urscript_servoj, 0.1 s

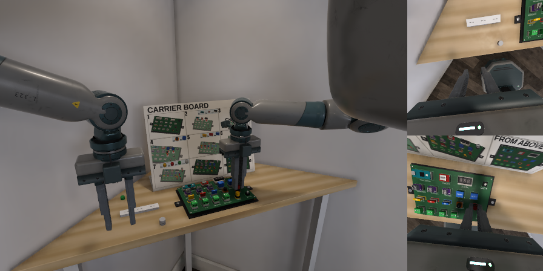R joints 44 18 -68 87 47 -92 59, 565 -60 39, 0 0 -100, 1 -100 0, 13. L joints 72 58 -110 120 -119 65 -109, 439 316 97, 0 0 -100, 1 -100 0, 40. Torso joints 866. Base. Camera -30 287 449, 89 -33 -32, -35 -94 0
servoj([0.7761, 0.3084, -1.1805, 1.5171, 0.8206, -1.5973, 1.0327]) # right
rq_move(230) # right
servoj([1.2541, 1.0145, -1.9245, 2.0982, -2.0718, 1.1418, -1.9047]) # left
rq_move(176) # left
set_torso([0.866])
set_base([0.000, 0.000, 0.0000])

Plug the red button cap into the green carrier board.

servoj([0.7690, 0.3070, -1.1834, 1.5046, 0.8160, -1.5857, 1.0268]) # right
rq_move(255) # right
servoj([1.2544, 1.0136, -1.9242, 2.0966, -2.0702, 1.1418, -1.9060]) # left
